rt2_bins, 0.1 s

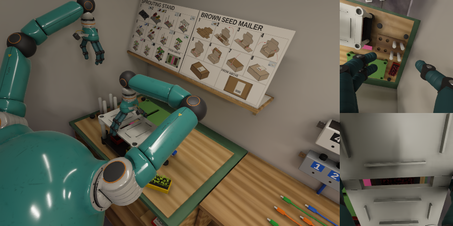R 433 -36 164, 0 1 -100, -94 35 0, 126, tips 0 -92 134, 12 93 135, -12 93 135. L 538 235 394, -1 2 -100, 15 99 2, 67, tips 0 42 145, 12 -41 146, -12 -41 146. Base. Camera -203 -466 768, 77 29 -57, 40 -91 8

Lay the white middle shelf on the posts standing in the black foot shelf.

0 128 128 129 128 128 128 0 128 125 125 128 131 126 128 131 126 128 128 128 128 128 128 120 128 128 128 128 128 128 128 128 128 128 128 128
